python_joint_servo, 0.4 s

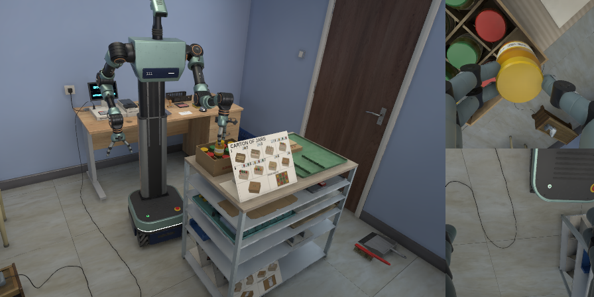R joints -52 11 113 8 -60 -90, 98 -280 801, 0 1 -100, -9 100 1, 126, tips 0 -75 146, 12 74 147, -12 74 147. L joints 36 -4 76 3 -105 145, 620 184 1060, 13 -11 -98, 78 -60 17, 39, tips 0 29 145, 12 -26 146, -12 -27 146. Torso joints 886. Base. Camera 1911 -539 1751, -78 45 -45, 46 88 9
right.servo_j([-0.916, 0.191, 1.965, 0.144, -1.041, -1.577])
right.gripper.move(0.126)
right.move_thumb(0.000, -0.075, 0.146)
right.move_index(0.012, 0.074, 0.147)
right.move_middle(-0.012, 0.074, 0.147)
left.servo_j([0.637, -0.063, 1.334, 0.056, -1.830, 2.537])
left.gripper.move(0.039)
left.move_thumb(0.000, 0.029, 0.145)
left.move_index(0.012, -0.026, 0.146)
left.move_middle(-0.012, -0.027, 0.146)
torso.move(0.886)
base.move(0.000, 0.000, 0.000)

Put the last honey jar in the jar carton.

right.servo_j([-0.916, 0.193, 1.964, 0.146, -1.040, -1.577])
left.servo_j([0.645, -0.078, 1.321, 0.044, -1.821, 2.542])
left.gripper.move(0.024)
left.move_thumb(0.000, 0.007, 0.138)
left.move_index(0.012, -0.008, 0.140)
left.move_middle(-0.012, -0.009, 0.140)
